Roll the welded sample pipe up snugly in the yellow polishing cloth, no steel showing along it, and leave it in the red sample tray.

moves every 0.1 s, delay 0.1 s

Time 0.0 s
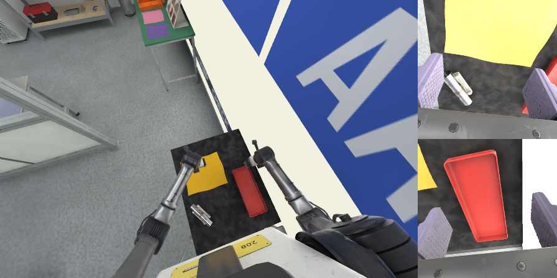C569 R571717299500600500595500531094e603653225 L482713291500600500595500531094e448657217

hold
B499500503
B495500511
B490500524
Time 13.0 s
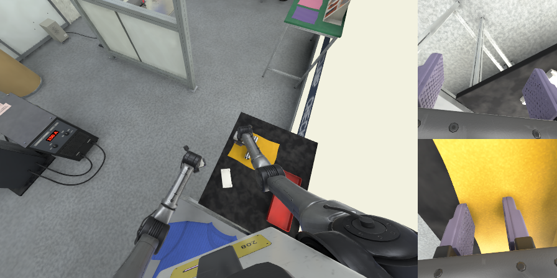C569 R550740336500600500588500453036e560653265 L477714288500600500595500531094e443659214

hold
R500503498500500500490
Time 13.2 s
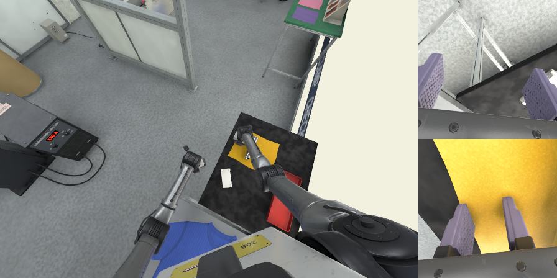C569 R550740336499600500588500453036e561654265 L477715288500600500595500531094e443659214

R500503498500500500490
R500502498500500500490
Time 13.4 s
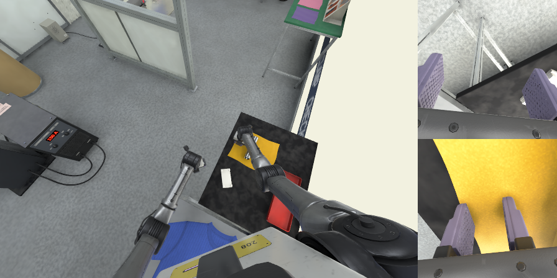C569 R550740336499600500588501453036e561654265 L477715288500600500595500531094e443659214

hold
hold
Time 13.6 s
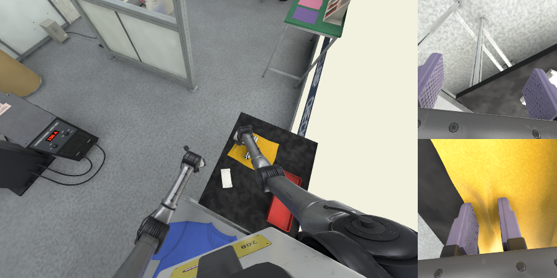C569 R550740336500600500588501453026e561654265 L477714288500600500595500531094e443659214

hold
R501503498499500500492
hold
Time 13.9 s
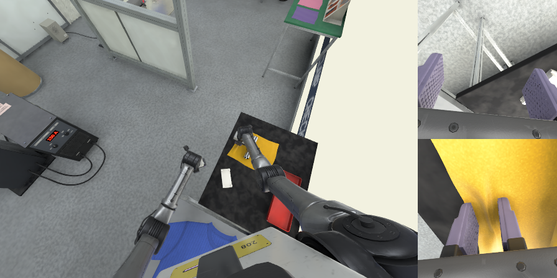C569 R551740336500600500588501452026e561654265 L477714288500600500595500531094e443659214

R502502497500500500490
R503502497
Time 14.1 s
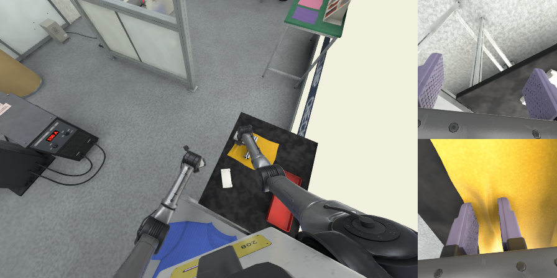C569 R551740336499600500588501452026e561654265 L477714288500600500595500531094e443659214

R503503497
R503503497499500500490
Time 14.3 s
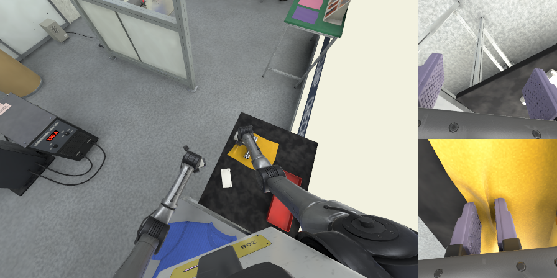C569 R551740335499600501588501453020e561654264 L477714288500600500595500531094e443659214

R503502496499500500492
R503502496499500500495
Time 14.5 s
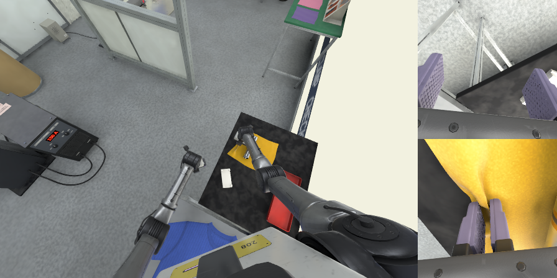C569 R552740335499600500588501452008e561654264 L476714288500600500595500531094e443659214

R503503496
hold
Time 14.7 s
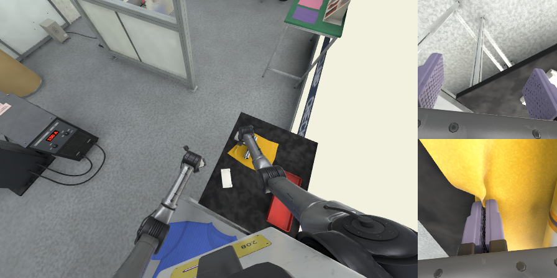C569 R552740335499600500588501452002e562654264 L477714288500600500595500531094e443659214

R503503497
hold
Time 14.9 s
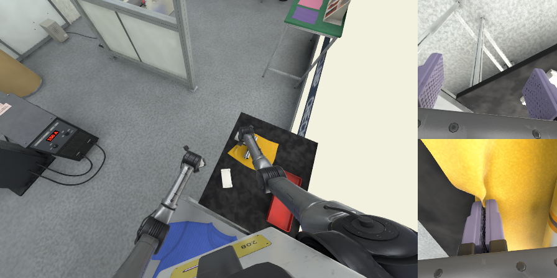C569 R552740335499600500588501453002e562654264 L476714288500600500595500531094e443659214

hold
hold
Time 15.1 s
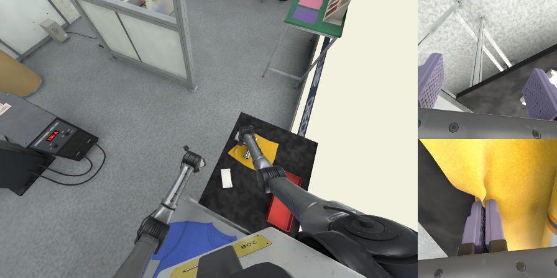C569 R552740335499600500588501453002e562654264 L477714288500600500595500531094e443659214

R505489495
R509476493500500500500
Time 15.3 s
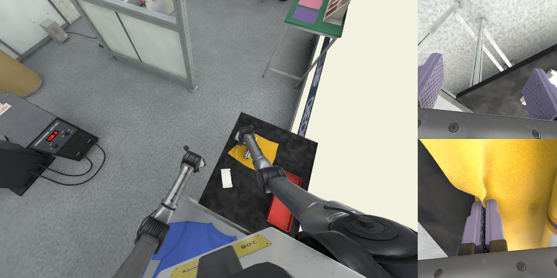C569 R553740335499600500588501453002e562654264 L476714288500600500595500531094e443659214

R514469492502500503500
R517472491504500507500
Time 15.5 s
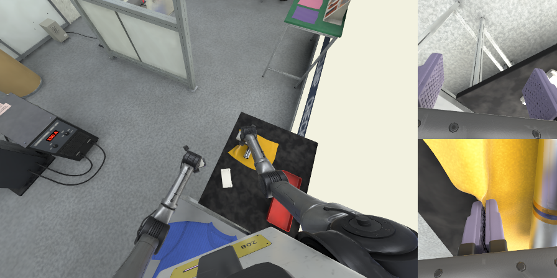C569 R555734333499600500588501453002e564656259 L477714288500600500595500531094e443659214

R522478489505500510500
R526484486506500511500
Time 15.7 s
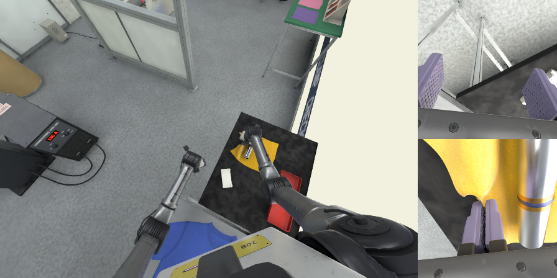C569 R558728331493600504588508453002e568658253 L476714288500600500595500531094e443659214

R528490485506500512500
R529496485506500512500
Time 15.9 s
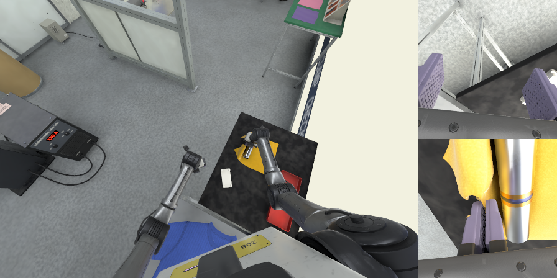C569 R564725328485599508587517453002e572659247 L477714288500600500595500531094e443659214

R529501485506500511500
R528504485506500510500
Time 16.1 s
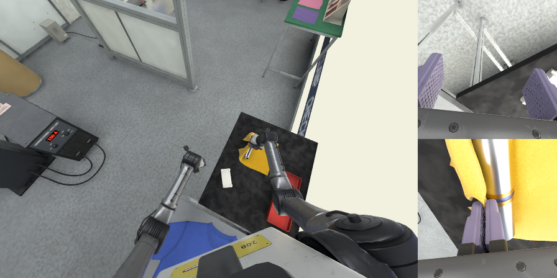C569 R568725326479597511585524454002e577659241 L477714288500600500595500531094e443659214

R527505486505500509500
R527504486504500508500
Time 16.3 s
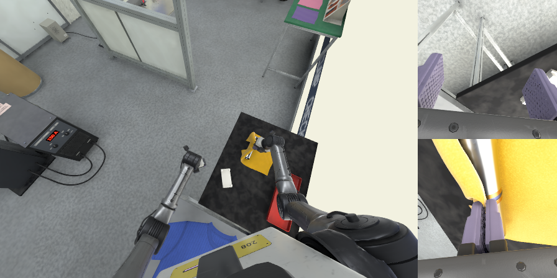C569 R575726322470594516583534455002e581659237 L476714288500600500595500531094e443659214

R526504487503500507500
R525505486503500506500
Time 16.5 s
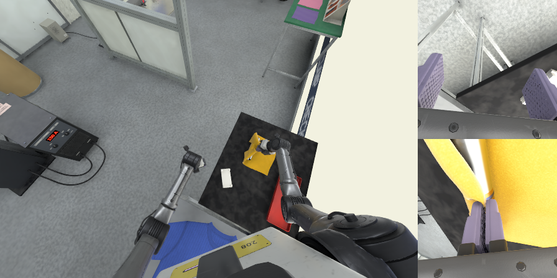C569 R581727319465592519581540456002e584659234 L477714288500600500595500531094e443659214

R524506487504500507500
R522507488504501507500
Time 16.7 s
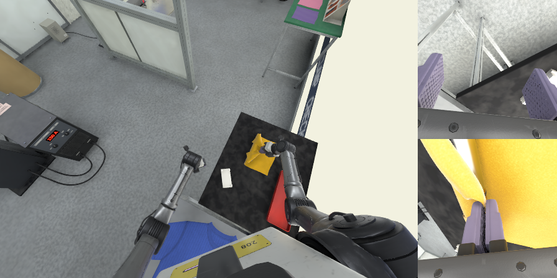C569 R586728316461590521579544457002e587658232 L477714288500600500595500531094e443659214

R521508490504501508500
R517509491504500508500
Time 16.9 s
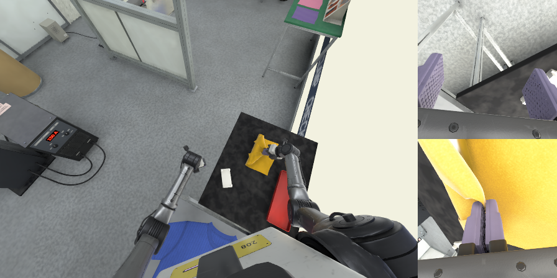C569 R589729314457587523577548458002e589658230 L477714288500600500595500531094e443659214

R509512495505500509500
R500515499505500509500
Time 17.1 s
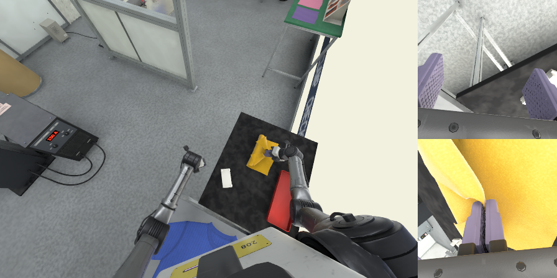C569 R594731312451583526573556460002e591657230 L477714288500600500595500531094e443659214

R493516504505500509500
R491514505504500508500
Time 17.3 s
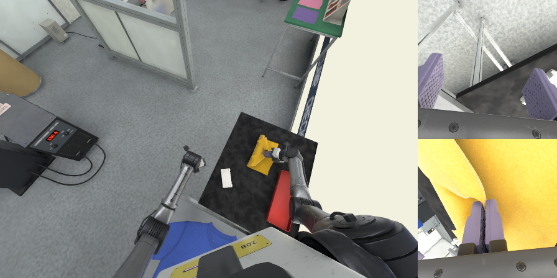C569 R593735312446579529569562462002e591657233 L476714288500600500595500531094e443659214

R494508503503500505500
R497503501
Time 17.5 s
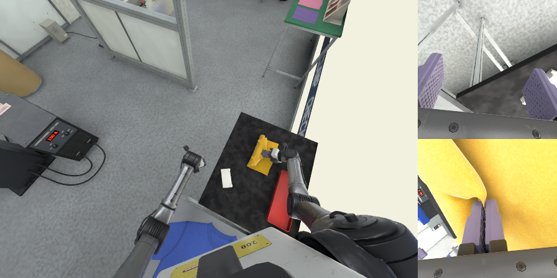C569 R591737313441575532565567464002e590657237 L476714288500600500595500531094e443659214

hold
hold
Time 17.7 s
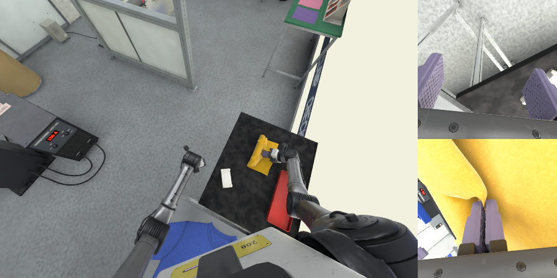C569 R591738313441574532565567465002e589657238 L477714288500600500595500531094e443659214

hold
R500500500500500500513
hold
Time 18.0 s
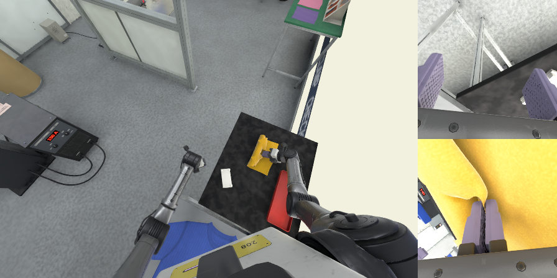C569 R591738313441574532565567465002e589657238 L477714288500600500595500531094e443659214

hold
hold
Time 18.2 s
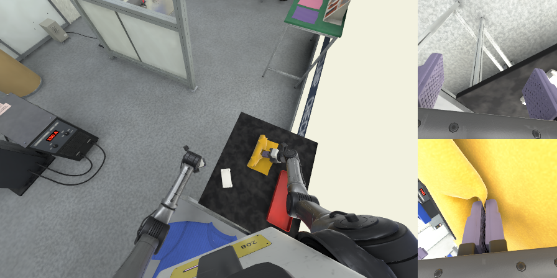C569 R591738313441574532565567465006e589657238 L477714288500600500595500531094e443659214

hold
hold
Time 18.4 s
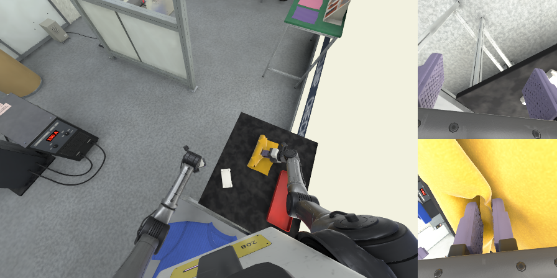C569 R591737314441574532565567465015e589657238 L476714288500600500595500531094e443659214

R502499498
R506490496
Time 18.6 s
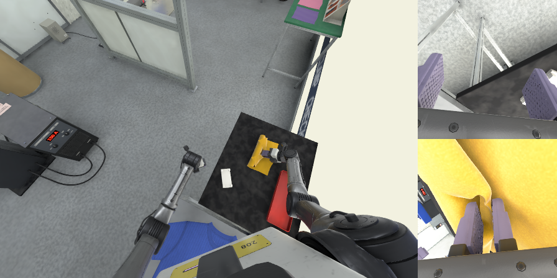C569 R591737314441574532565568465015e589657238 L476714288500600500595500531094e443659214

R510479494498501499540
R507477496494505498540
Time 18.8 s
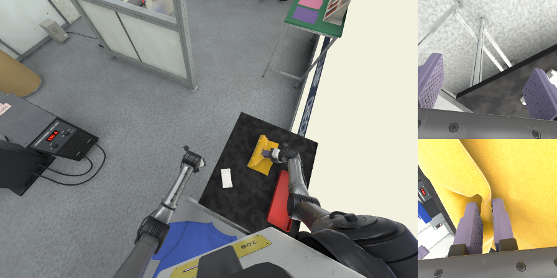C569 R592736313441574532565567465015e590657236 L476714288500600500595500531094e443659214

R501481500490510496540
R494485504487513495540
